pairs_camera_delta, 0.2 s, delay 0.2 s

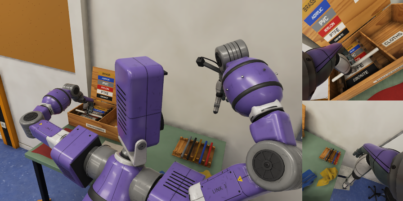R 244 11 733, -7 89 45, 54 -35 77, 96, tips 15 -12 123, 21 106 124, 4 106 125, -13 107 122. L -390 79 1319, -6 89 46, -45 38 -81, 6, tips 15 -35 124, 20 -57 125, 4 -57 125, -12 -56 122. Base. Camera 787, 6 -89 -46

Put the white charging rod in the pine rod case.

R: position x=+0 y=+0 z=+0 | L: position x=-1 y=+4 z=+1 grip=-6 thumb thumb_x=-1 thumb_y=-16 thumb_z=-6 index index_x=+0 index_y=+10 index_z=-4 middle middle_x=+0 middle_y=+4 middle_z=-2 ring ring_x=+0 ring_y=+3 ring_z=-1 | base forward=+0 left=+0 turn_left=+0.0
